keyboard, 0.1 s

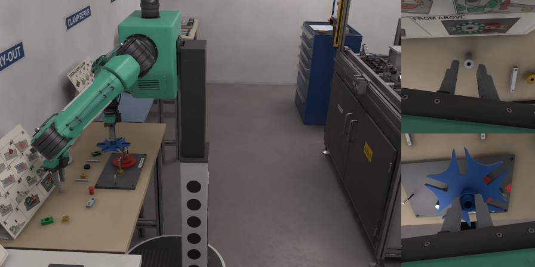R -394 850 1745, 0 100 0, -5 0 100, 22. L -585 953 1529, 0 100 0, 32 0 95, 29. Base. Camera 1009, 0 43 90, 100 -1 0

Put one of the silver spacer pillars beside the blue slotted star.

R> d9 f1 s18 e1 x22
